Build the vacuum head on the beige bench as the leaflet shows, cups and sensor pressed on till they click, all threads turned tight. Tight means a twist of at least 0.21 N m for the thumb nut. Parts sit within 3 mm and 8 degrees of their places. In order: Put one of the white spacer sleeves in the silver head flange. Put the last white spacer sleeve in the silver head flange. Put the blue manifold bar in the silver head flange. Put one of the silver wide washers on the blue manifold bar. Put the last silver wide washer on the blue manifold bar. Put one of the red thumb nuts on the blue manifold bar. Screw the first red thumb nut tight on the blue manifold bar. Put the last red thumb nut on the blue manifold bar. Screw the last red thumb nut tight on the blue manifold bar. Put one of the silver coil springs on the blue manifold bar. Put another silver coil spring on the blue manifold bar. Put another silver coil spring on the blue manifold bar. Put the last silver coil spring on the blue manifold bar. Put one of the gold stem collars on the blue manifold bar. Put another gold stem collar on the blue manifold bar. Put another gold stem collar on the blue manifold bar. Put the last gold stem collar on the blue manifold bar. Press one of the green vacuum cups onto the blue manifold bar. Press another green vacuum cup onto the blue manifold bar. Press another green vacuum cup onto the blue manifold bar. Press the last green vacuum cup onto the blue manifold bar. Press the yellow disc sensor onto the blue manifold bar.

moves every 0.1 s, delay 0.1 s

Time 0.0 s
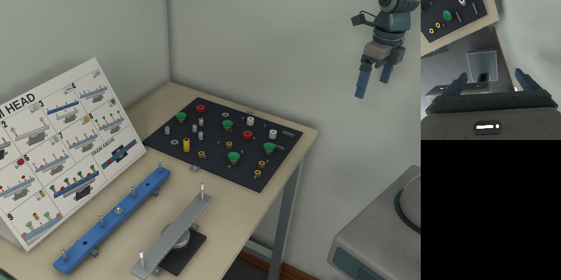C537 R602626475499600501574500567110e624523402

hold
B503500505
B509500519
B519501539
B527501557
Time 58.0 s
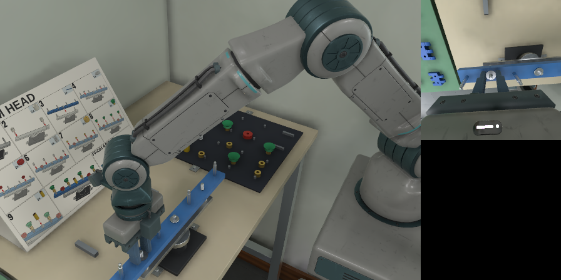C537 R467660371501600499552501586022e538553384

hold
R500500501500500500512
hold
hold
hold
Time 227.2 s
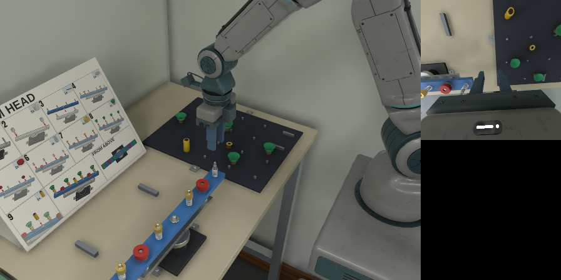C537 R504656454500600499552501586030e556536420

R517523552
R517522551
R515521546
R513519538
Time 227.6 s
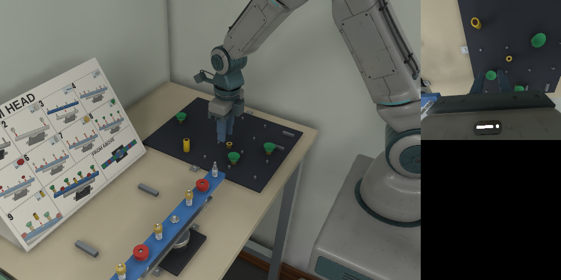C537 R511665475499600499552501586030e551541433

R509516524
R505512513
R501507504
hold
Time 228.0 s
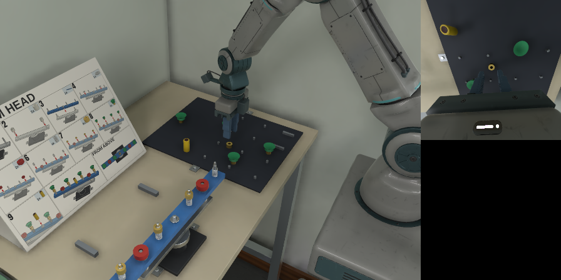C537 R515671487499600499552501586030e549546442

hold
hold
R500505500
R500512500
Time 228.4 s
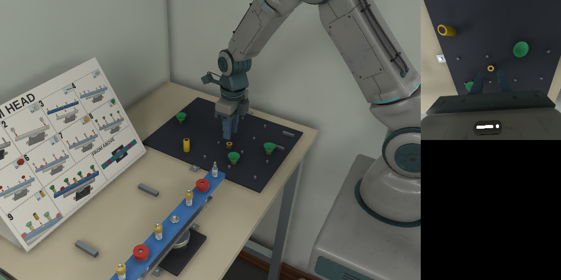C537 R514672487499600500552501586030e549546442

R500518500
R500520500
R500518500
R500514500
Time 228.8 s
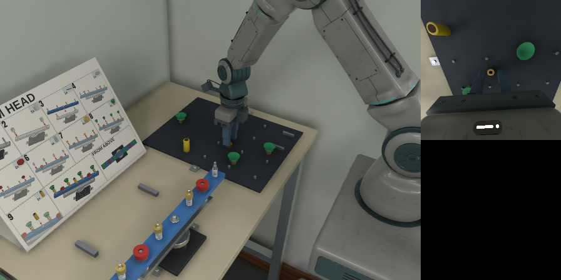C537 R514679487499600500552501585030e546550445

R500508500
R500504500
hold
hold
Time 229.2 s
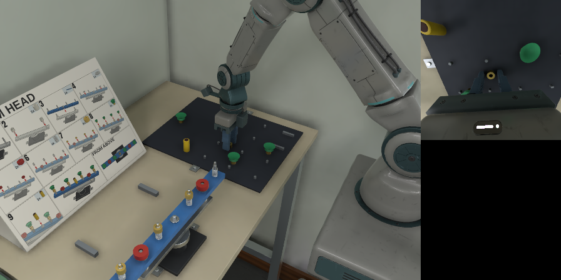C537 R514682487499600500552501585030e544552447

R500500500499500500470
hold
hold
hold
